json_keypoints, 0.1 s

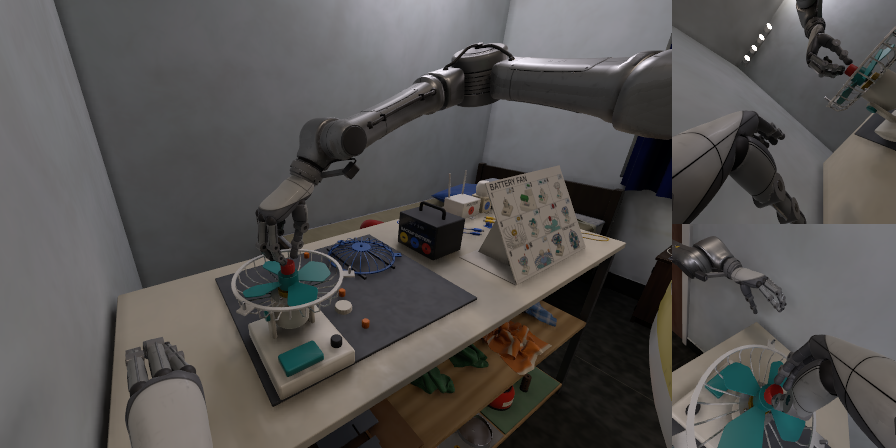R 623 -17 221, 1 -1 -100, 18 98 -1, 13, tips 16 36 135, 26 65 135, 7 65 135, -11 44 71. L 543 257 157, 81 -3 -59, -56 28 -78, 104, tips 9 10 133, 25 -112 135, 7 -113 135, -11 -113 131. Base. Camera 210 315 507, 60 -69 -39, -76 -65 -1
{"right": {"points": [622.5, -15.1, 341.0, 620.3, -32.9, 221.2, 626.3, -0.5, 220.8], "thumb": [16.1, 36.1, 134.6], "index": [26.0, 65.3, 135.2], "middle": [7.1, 65.4, 135.0], "ring": [-10.8, 43.5, 71.5]}, "left": {"points": [446.4, 260.1, 228.0, 508.8, 274.6, 109.2, 577.9, 239.4, 205.5], "thumb": [8.8, 9.9, 133.1], "index": [24.9, -112.4, 134.9], "middle": [6.5, -112.6, 135.3], "ring": [-11.4, -113.2, 131.3]}, "base": [0.0, 0.0, 0.000]}

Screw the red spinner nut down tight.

{"right": {"points": [622.0, -16.8, 340.0, 624.3, -34.1, 220.1, 619.1, -1.3, 219.8], "thumb": [16.3, 35.9, 134.6], "index": [26.0, 65.5, 135.2], "middle": [7.1, 64.7, 135.1], "ring": [-10.8, 43.6, 70.9]}, "left": {"points": [447.0, 259.1, 227.4, 509.3, 273.7, 108.5, 578.5, 238.4, 204.7], "middle": [6.5, -112.5, 135.3]}, "base": [0.0, 0.1, 0.000]}
